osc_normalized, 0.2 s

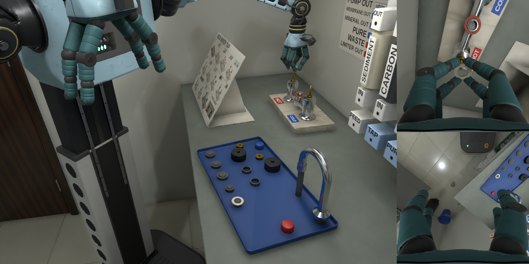R 366 -186 445, 0 0 -100, 0 100 0, 112, tips 19 -66 131, 19 66 131, -19 66 131, -19 -66 131. L 287 693 175, 0 -1 -100, -45 -89 1, 5, tips 19 9 130, 19 -12 130, -19 -10 130, -19 9 130. Base. Camera 717 -435 586, -56 66 -51, 79 61 -7

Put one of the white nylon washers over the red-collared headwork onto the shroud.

[0.000, 0.000, 0.000, 0.000, 0.000, 0.000, -1.00, 0.000, 0.000, 0.000, 0.000, 0.000, 0.000, 0.000, 0.000, 0.000, 0.000, 0.000, 0.000, -0.001, 0.006, 0.001, -0.001, 0.000, 0.004, 1.00, 0.000, 0.000, -0.006, 0.006, 0.007, -0.007, 0.006, -0.007, 0.004, 0.006, -0.003, -0.002, 0.000, 0.000, 0.000]
